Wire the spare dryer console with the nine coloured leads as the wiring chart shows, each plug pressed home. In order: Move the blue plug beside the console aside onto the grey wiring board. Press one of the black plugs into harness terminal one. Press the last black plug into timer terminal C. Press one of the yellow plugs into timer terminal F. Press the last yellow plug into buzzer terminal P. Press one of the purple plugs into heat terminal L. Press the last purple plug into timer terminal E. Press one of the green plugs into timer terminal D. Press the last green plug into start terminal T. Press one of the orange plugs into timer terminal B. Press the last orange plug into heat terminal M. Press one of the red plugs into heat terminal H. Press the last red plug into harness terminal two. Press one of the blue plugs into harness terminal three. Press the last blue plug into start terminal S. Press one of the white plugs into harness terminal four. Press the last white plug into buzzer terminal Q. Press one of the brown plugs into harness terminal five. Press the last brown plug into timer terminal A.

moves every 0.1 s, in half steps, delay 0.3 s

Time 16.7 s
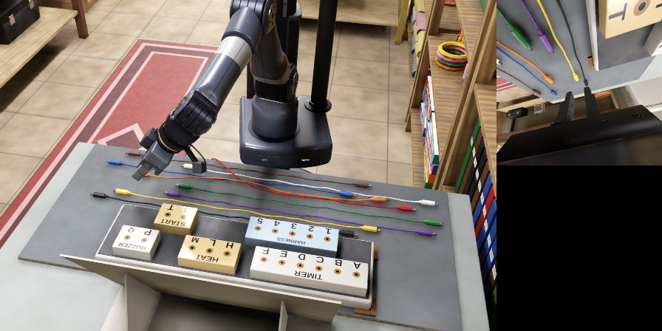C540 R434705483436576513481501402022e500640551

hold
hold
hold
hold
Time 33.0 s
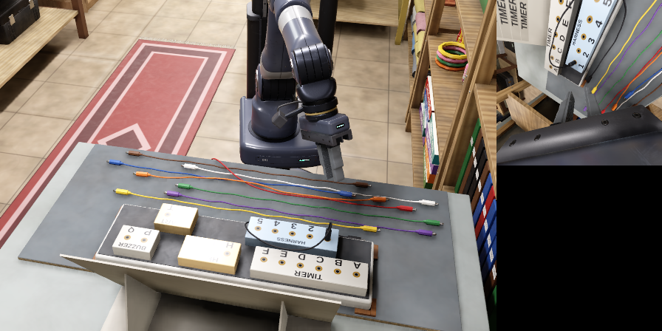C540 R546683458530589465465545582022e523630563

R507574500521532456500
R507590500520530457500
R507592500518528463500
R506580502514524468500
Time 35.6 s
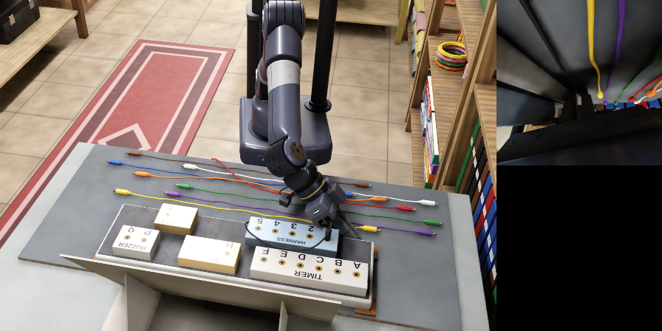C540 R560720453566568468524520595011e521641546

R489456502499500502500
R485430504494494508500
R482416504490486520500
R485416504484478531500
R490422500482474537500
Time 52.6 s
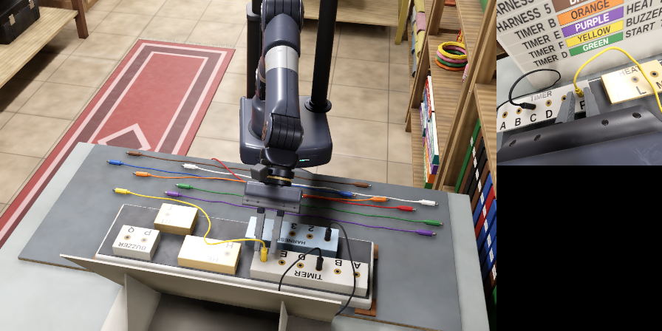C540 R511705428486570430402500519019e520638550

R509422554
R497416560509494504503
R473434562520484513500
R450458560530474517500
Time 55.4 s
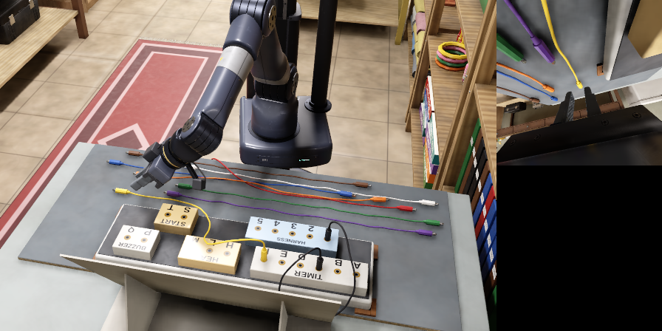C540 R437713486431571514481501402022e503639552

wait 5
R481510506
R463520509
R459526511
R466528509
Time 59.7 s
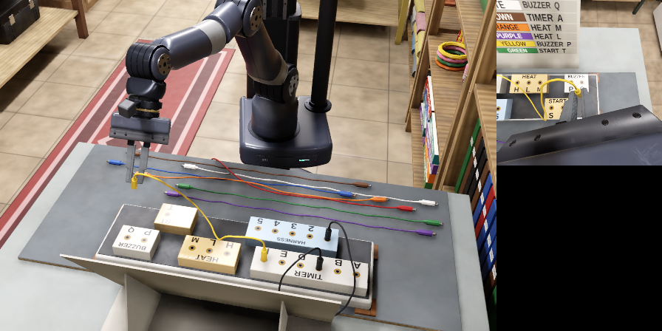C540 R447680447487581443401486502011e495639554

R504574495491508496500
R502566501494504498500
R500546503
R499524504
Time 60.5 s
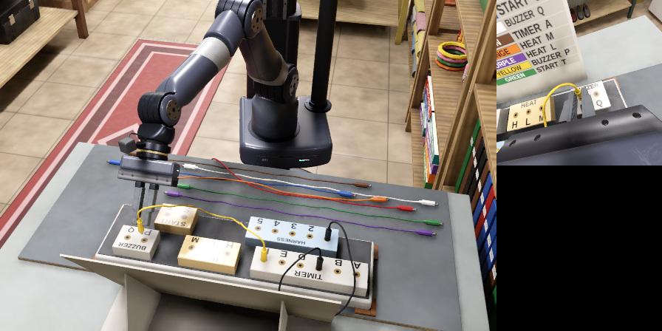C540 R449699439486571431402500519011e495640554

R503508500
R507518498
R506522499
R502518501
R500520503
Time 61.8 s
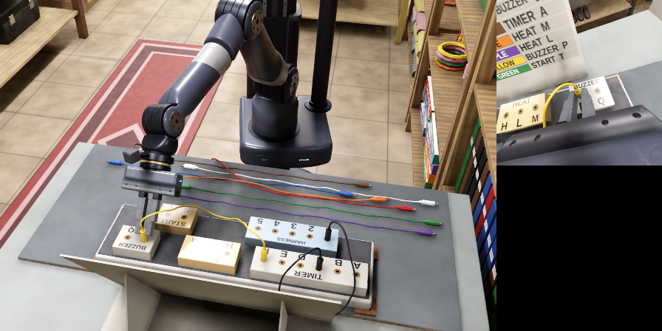C540 R450705439486569429402500520011e495641553

R502496501
R502494501
hold
hold
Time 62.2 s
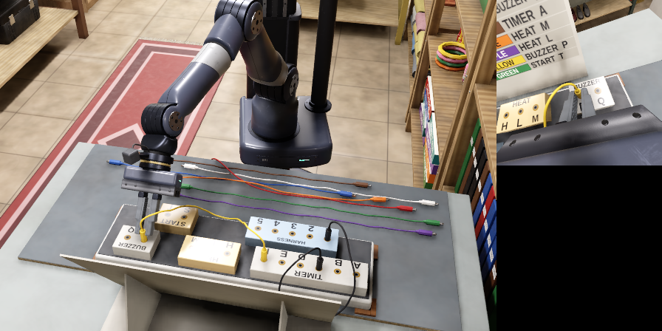C540 R450705439486570430402500519011e495641552

R500494503498500499510
R500494503498500499508
hold
hold
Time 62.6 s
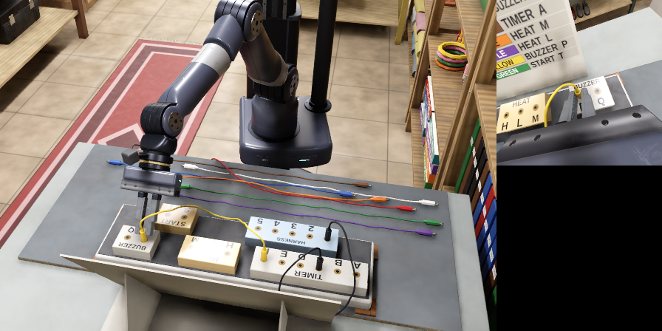C540 R450705439486571431402500519011e495641552

R503490510
R505474526
R507448543
R512422554
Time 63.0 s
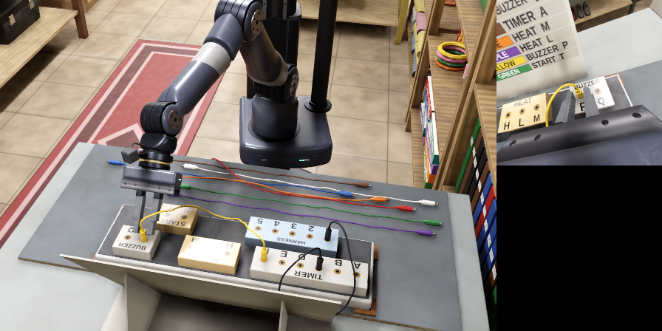C540 R450704440487571431402500519019e495640553

R518420559509494504503
R525436557520484513500
R530458550528476519500
R533478543536470522500
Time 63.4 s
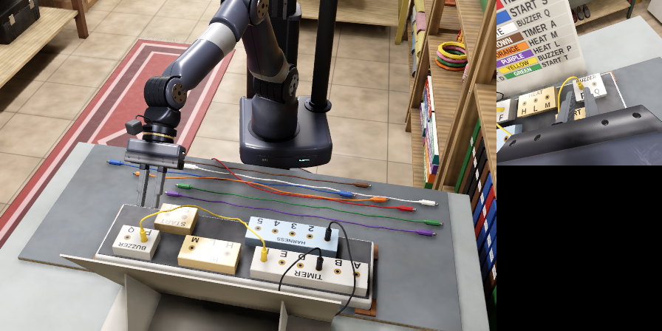C540 R453689450487572432402498517021e500633564

R535492539539468525500
R535496537539468525500
R537494538539468525500
R534496538539468525500
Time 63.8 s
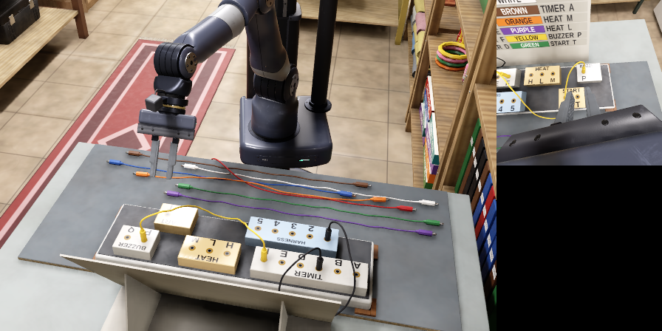C540 R460683460486585448402481494022e504630567

R533498540541466526500
R532502537539468525500
R532502537539468525500
R532502537539468525500
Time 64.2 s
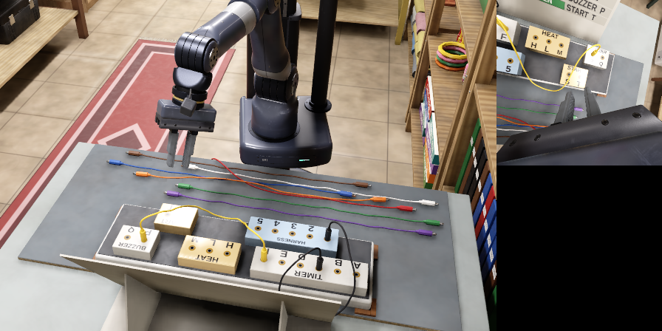C540 R467683469479593471413469463022e508630565

R529504537539468525500
R528506536538468526500
R520518533538468526500
R508536529539468525500
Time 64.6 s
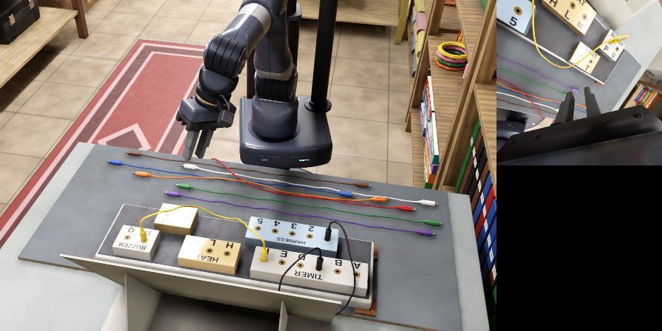C540 R474684477465593492432469434022e512630564

R490560523537470523500
R474582518537470523500
R466590512536470522500
R468584509530474520500
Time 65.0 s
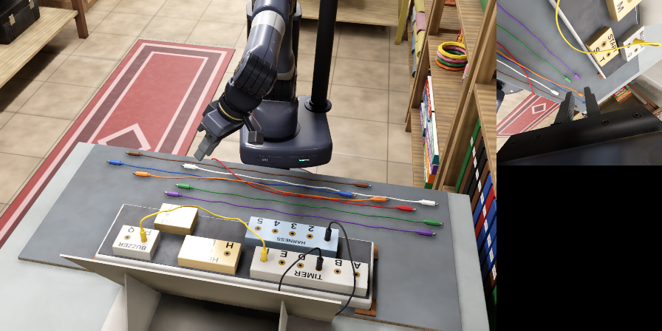C540 R476692483448585507456480412022e516631562

R476564509524480515500
R482542507514486511500
R490524503508492506500
hold
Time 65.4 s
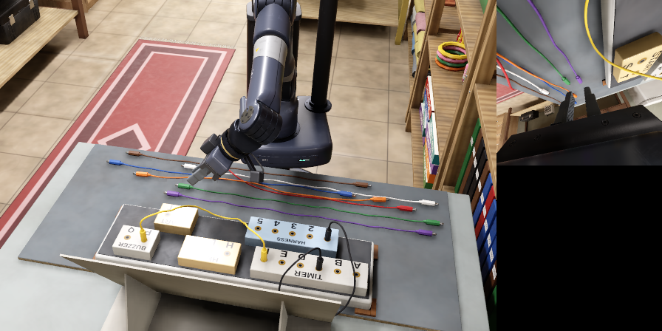C540 R469710485433573514476497403022e516635554

hold
hold
hold
hold
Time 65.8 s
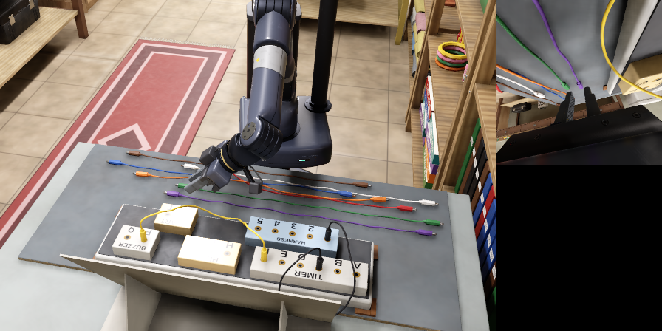C540 R468713485431571515480500402022e516636553

R481508506
R460518510
R457526510500498500500
R464530508
R475530506
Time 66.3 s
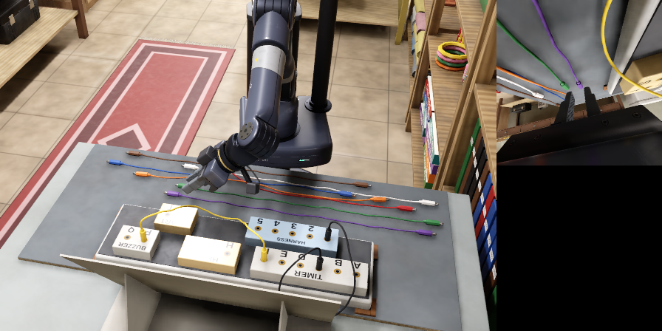C540 R464715486431571515479500402022e514636553

R484524505
R493512502
hold
R499502502500500500479
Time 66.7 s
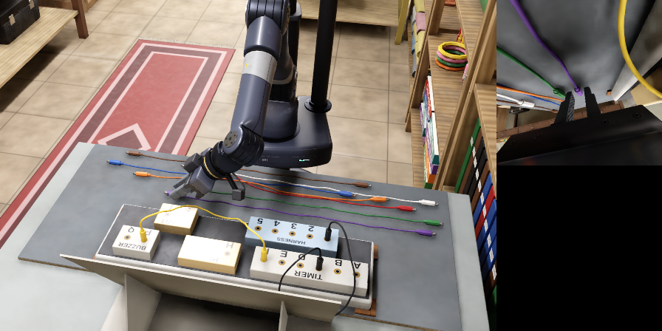C540 R458721487431571514480500402022e511638551

hold
hold
hold
hold
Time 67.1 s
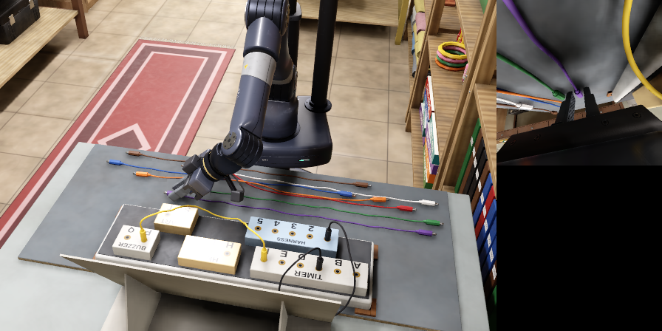C540 R458721487431571514480500402012e511638551

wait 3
R509480502
R516456499498504496500
R520434493486512489500
R521426488475522483500
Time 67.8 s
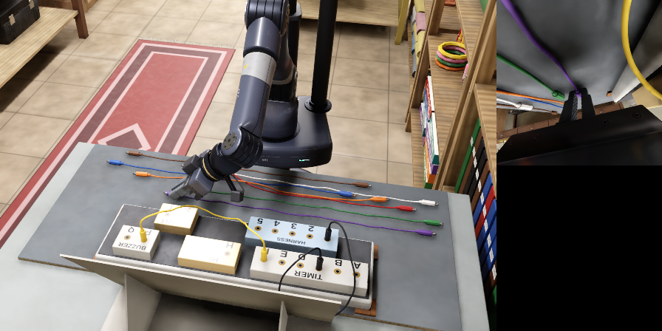C540 R458721487431571514480500402010e512637551

R520422487467528480500
R518424486464532475500
R518424483462532474500
R517426480461532475500
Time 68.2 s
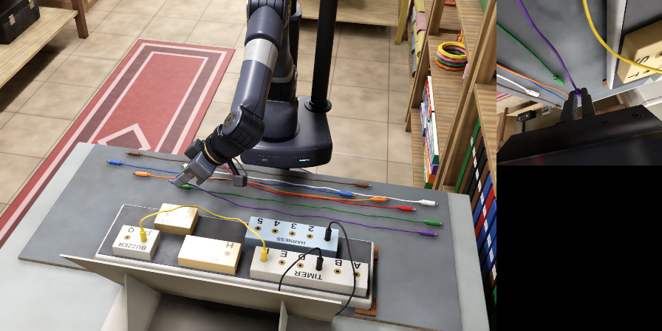C540 R463707485439578512469490406010e512633558

R518436473461532475500
R519448464462532474500
R522464451462532474500
R523478443461532475500
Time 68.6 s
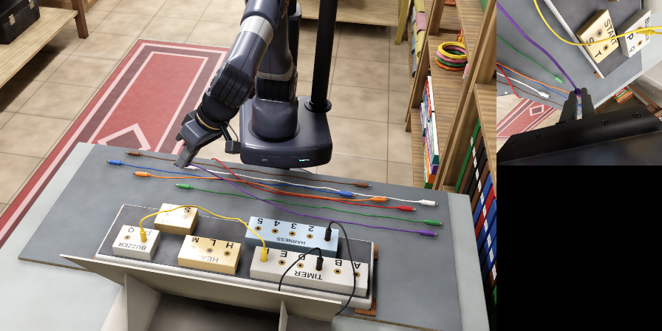C540 R467690480457590499443472422010e511631563

R522486434461532475500
R523490430461532475500
R523494430461532475500
R523494430461532475500
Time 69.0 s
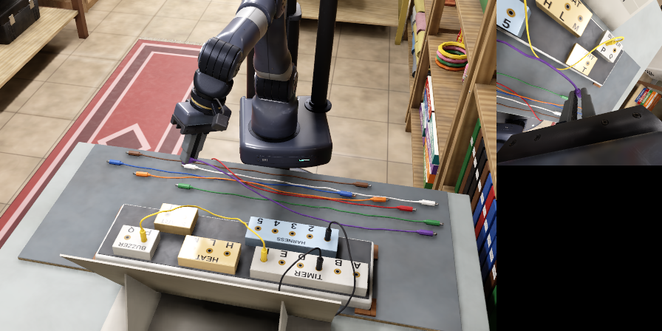C540 R472683469473594481421467449010e509632561

R523492430459532474500
R523490430461530475500
R522490428461532475500
R520494430461532475500
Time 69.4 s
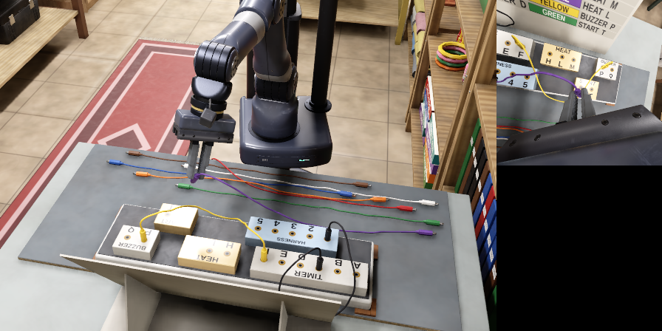C540 R477681453483590459406473480010e509634558

R518514443466526479500
R511540458472520484500
R504564478483514490500
R502576494491508496500
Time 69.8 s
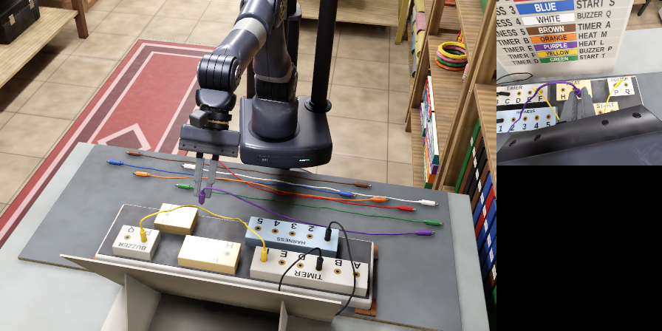C540 R482680437487578439401491509010e509635555

R502564501494502498500
R500548503497502498500
R498524503
R500506503
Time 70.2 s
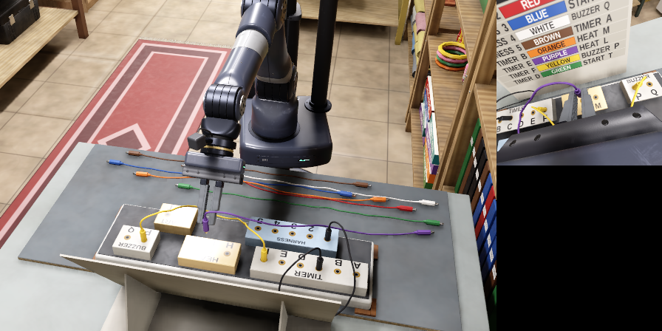C540 R483694433486571431402499519010e509636554

hold
hold
hold
hold
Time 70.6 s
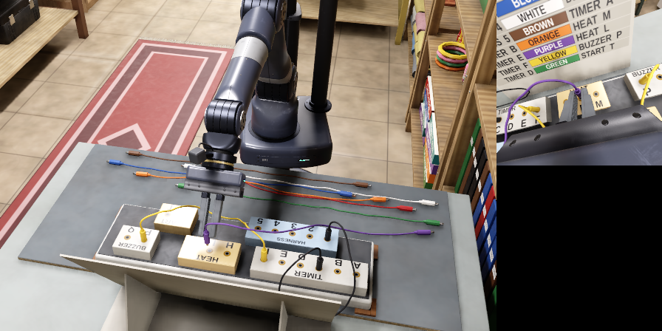C540 R483699433487571431402500519010e509636553

hold
hold
hold
hold
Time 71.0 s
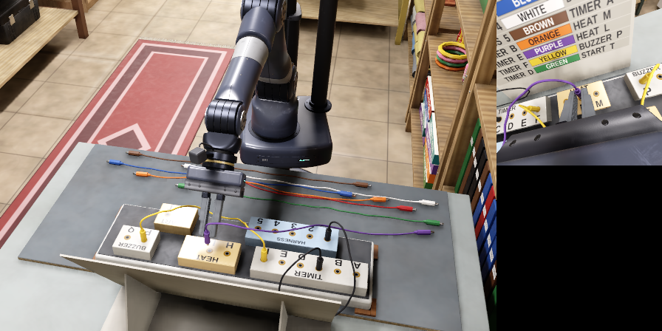C540 R483699433487571431402500519010e509636553

hold
hold
hold
hold
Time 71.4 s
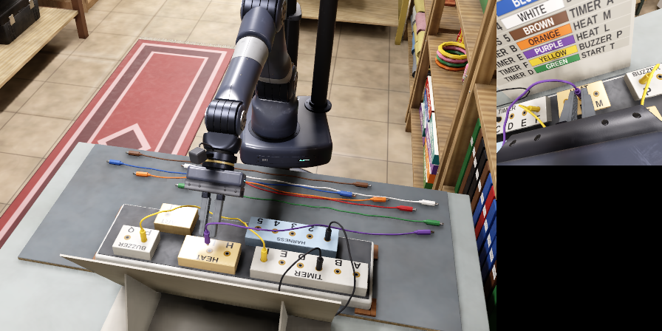C540 R483699433487571431402500519010e509636553

hold
hold
hold
hold
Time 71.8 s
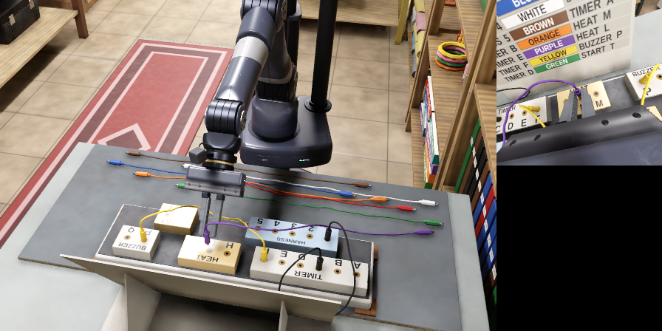C540 R483699433487571431402500519010e509636553

hold
hold
R503508500
R506518499
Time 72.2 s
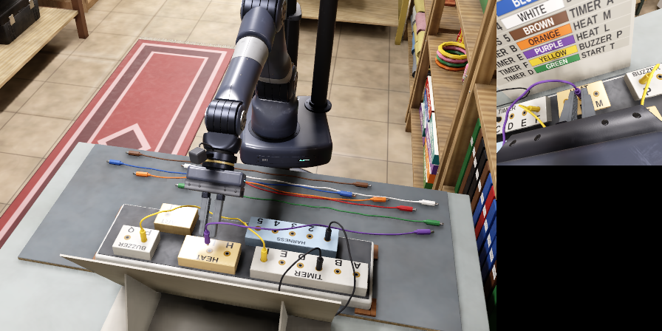C540 R483699433487571431402500519010e509636553

R504522501
R502520501
R499520502
R500524503
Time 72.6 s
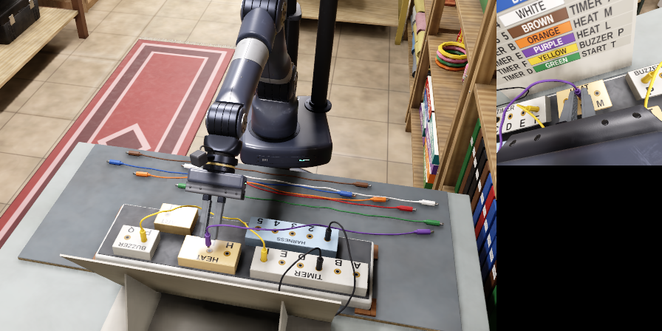C540 R484702433486571431402500519010e509637553

R500526503
R499530502
hold
hold
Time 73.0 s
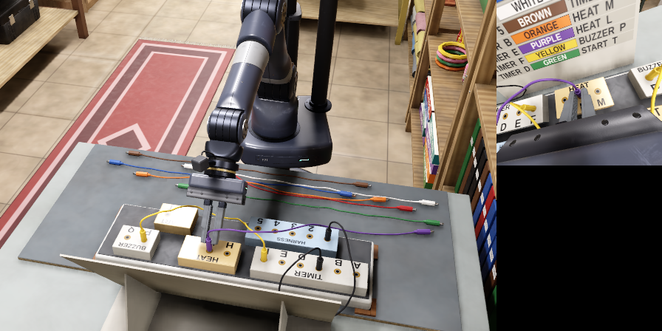C540 R484704433486569429402500519010e509637552

R500514503
R500506503
R500500503
R499496502
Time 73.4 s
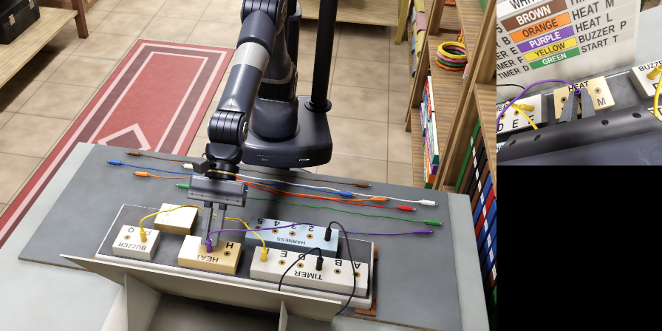C540 R484705433486569429402500519010e509637552

hold
hold
hold
hold
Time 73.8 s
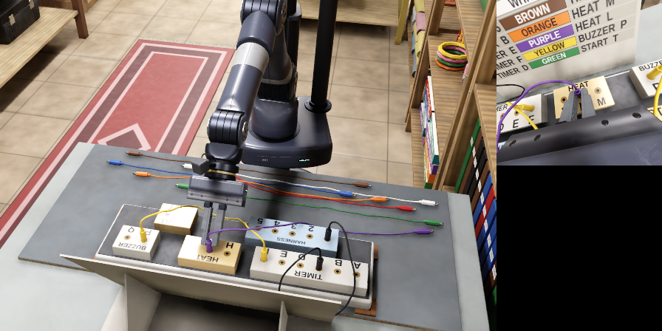C540 R484705432487571431402500519010e509638552

hold
hold
R500494503
hold
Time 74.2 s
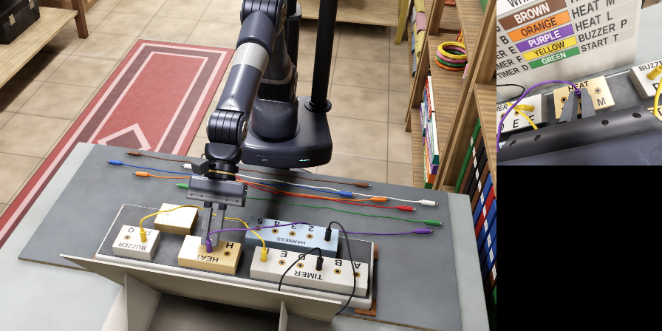C540 R484705432487571431402500519010e509638552

hold
hold
hold
hold
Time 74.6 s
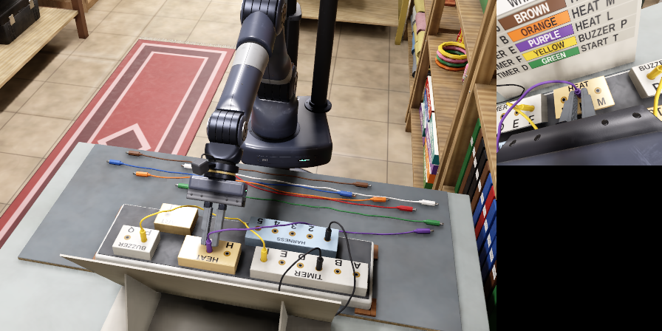C540 R484705432487571431402500519010e509638552

hold
hold
hold
hold
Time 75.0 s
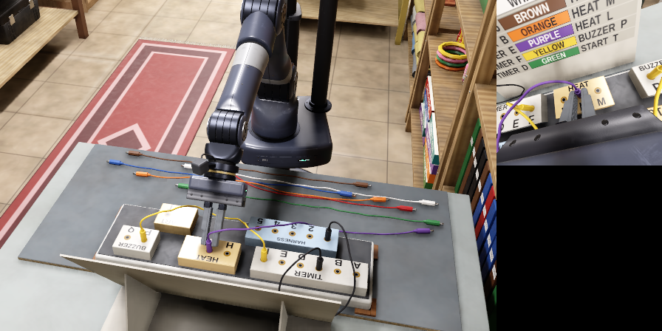C540 R484705432487571431402500519010e509638552

hold
hold
hold
hold
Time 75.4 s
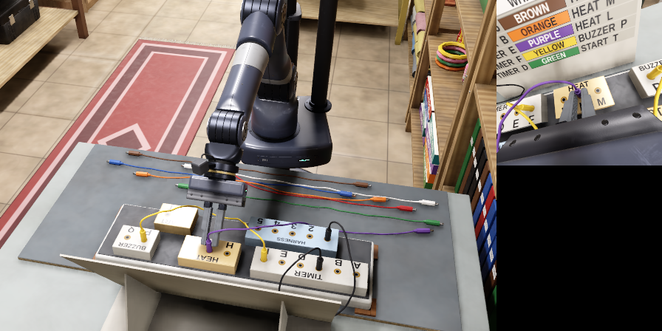C540 R484705432487571431402500519010e509638552

hold
hold
hold
hold
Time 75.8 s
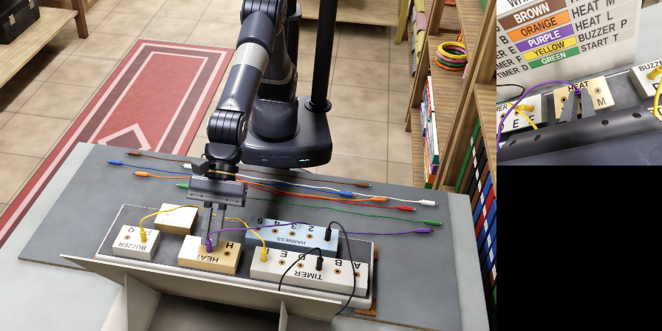C540 R484705432487571431402500519010e509638552

hold
hold
R500494503497500500510
R500494503497500500509
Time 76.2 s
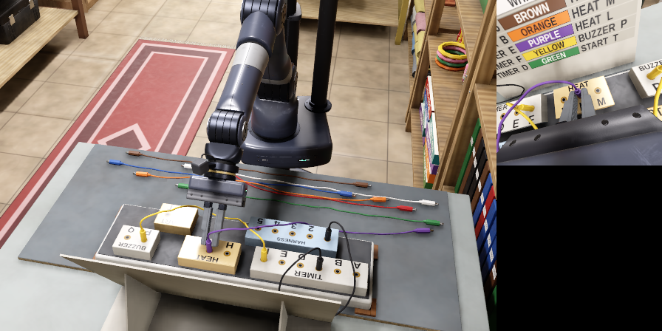C540 R484705432487571431402500519010e509638552

hold
hold
R500494510
R504474528
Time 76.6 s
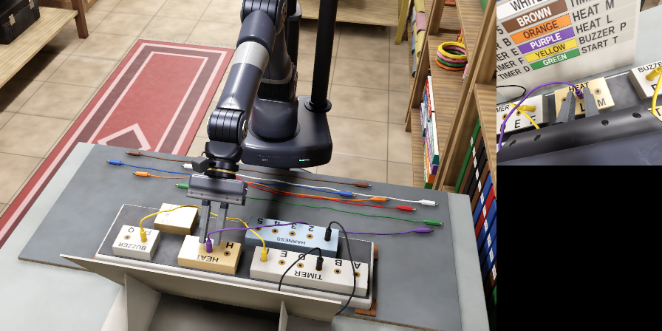C540 R484704433486570430402500519019e509637552

R509446544
R513418555501500498500
R531414556508506493503
R561438546517516480500
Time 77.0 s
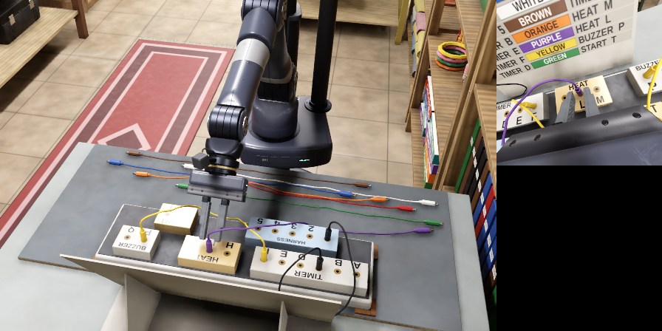C540 R484700436486570430402500519019e511633558

R587464534526526469500
R602482524532530464500
R608494519535532461500
R610496518533532460500
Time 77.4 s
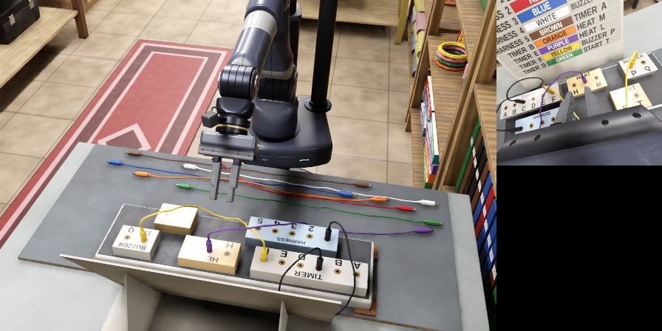C540 R494685447489577437404508527022e515629566

R610498518533532460500
R611500519535532461500
R614500518535532461500
R612502517533532460500
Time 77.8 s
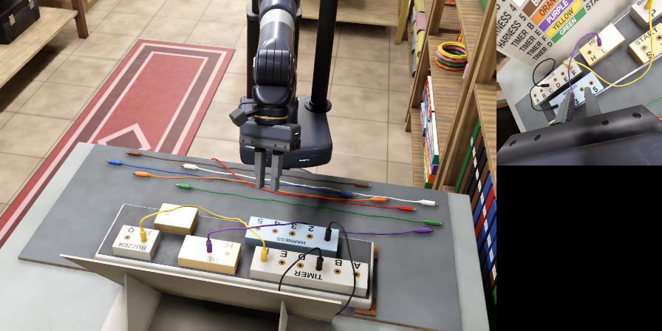C540 R518683452501591460419524553022e520633559

R615504517533532460500
R614504516533532460500
R612508517533532460500
R609518515533532460500
